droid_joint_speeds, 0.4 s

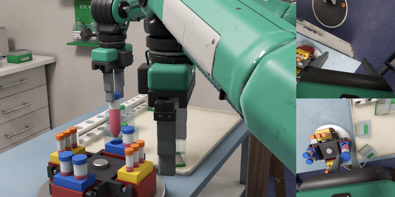R joints 110 28 -104 97 -73 84 84, 585 -92 1079, 0 -1 -100, -31 -95 1, 31. L joints 106 75 -81 133 -69 105 -118, 379 329 1132, 0 0 -100, 0 100 0, 110. Torso joints 641. Base. Camera 306 843 1354, 20 -94 -28, -98 -20 -2

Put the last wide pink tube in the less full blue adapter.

[-0.01, -0.02, 0.00, 0.00, 0.00, -0.01, 0.02, 0.81, 0.00, 0.01, 0.00, 0.00, 0.00, 0.00, -0.01, 0.00, 0.000, 0.000, 0.000, 0.000]
